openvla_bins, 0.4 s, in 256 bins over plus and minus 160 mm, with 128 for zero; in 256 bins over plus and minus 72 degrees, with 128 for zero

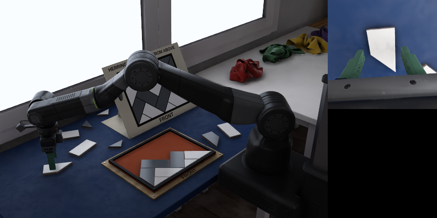R -392 182 1494, 2 88 47, -18 -46 87, 64. Base. Camera 903, -1 -88 -47

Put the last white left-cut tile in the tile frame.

128 141 135 128 128 128 149 128 128 128
